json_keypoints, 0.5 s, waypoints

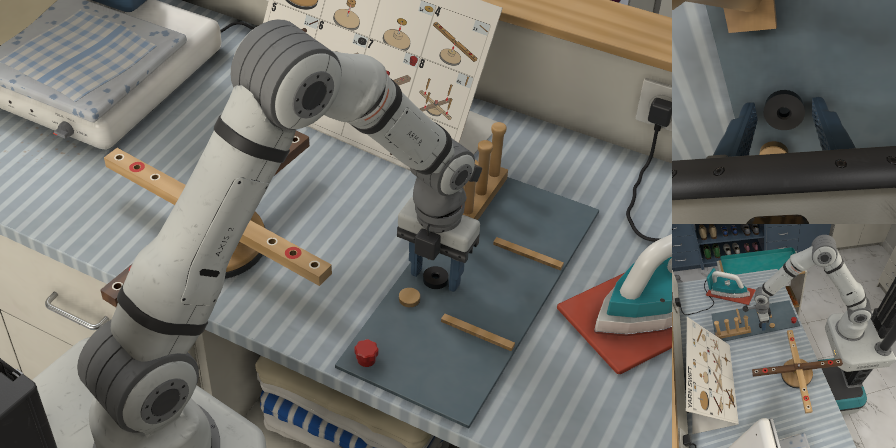R 546 -102 21, 0 0 -100, 14 -99 0, 53. Camera -427 -718 1261, 55 45 -70, 62 -78 -2
{"arm": {"points": [545.3, -102.4, 141.0, 540.5, -66.2, 21.0, 551.0, -138.1, 21.0]}}

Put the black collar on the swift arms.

{"arm": {"points": [545.3, -102.5, 141.2, 543.6, -85.5, 21.2, 548.5, -119.0, 21.2]}}
